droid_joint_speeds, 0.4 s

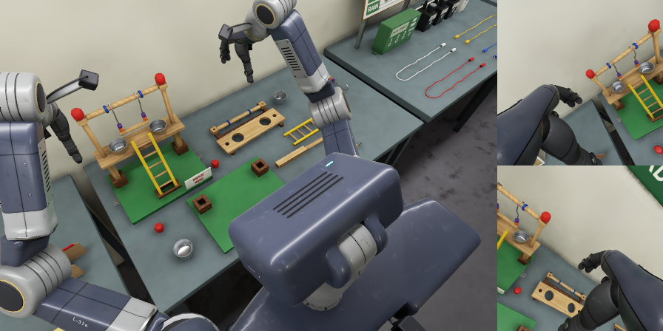R joints 29 102 -32 67 52 -114 20, 568 -236 447, 1 0 -100, 100 1 1, 95, tips 15 -9 124, 23 99 125, 6 102 125, -10 40 66, -21 39 60. L joints 28 108 -37 66 58 -114 27, 557 205 470, 1 0 -100, -100 0 -1, 95, tips 15 9 124, 24 -99 125, 6 -102 125, -10 -41 67, -21 -39 60. Torso joints 592. Base. Camera -3 152 951, 47 -35 -81, -60 -80 -1

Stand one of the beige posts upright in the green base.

[0.71, -0.57, -0.24, 0.72, 0.33, 0.50, -0.07, 0.42, 0.000, 0.039, 0.001, 0.001, -0.039, 0.000, 0.000, -0.037, 0.000, 0.000, 0.000, 0.000, 0.000, 0.000, 0.000, 0.30, -0.42, -0.52, 0.91, 0.04, 0.50, 0.66, 0.20, 0.000, -0.017, 0.001, -0.001, 0.009, 0.000, 0.000, 0.010, 0.000, 0.000, 0.000, 0.000, 0.000, 0.000, 0.000, -0.002, 0.000, 0.000, 0.000]
